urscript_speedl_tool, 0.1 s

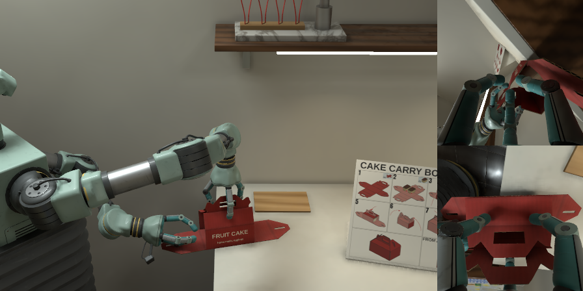R 21 999 1425, 2 100 -8, 95 -4 -31, 76, tips 0 -46 146, 40 23 146, -40 23 147. L -84 1042 1337, 99 17 -3, -16 95 25, 23, tips 0 20 146, 17 -10 146, -17 -10 147. Base. Camera 1102, 0 48 88, 100 0 0

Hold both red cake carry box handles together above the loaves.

speedl(in_tool([0.000, -0.002, -0.007, -0.08, -0.15, 0.07]), a=5) # right
rq_move(119) # right
set_thumb([0.000, 0.000, 0.000]) # right
set_index([0.000, 0.000, 0.000]) # right
set_middle([0.000, 0.000, 0.000]) # right
speedl(in_tool([-0.012, 0.005, 0.003, -0.13, 0.02, 0.75]), a=5) # left
rq_move(213) # left
set_thumb([0.000, 0.000, 0.000]) # left
set_index([0.000, 0.000, 0.000]) # left
set_middle([0.000, 0.000, 0.000]) # left
set_base([0.000, 0.000, 0.00])
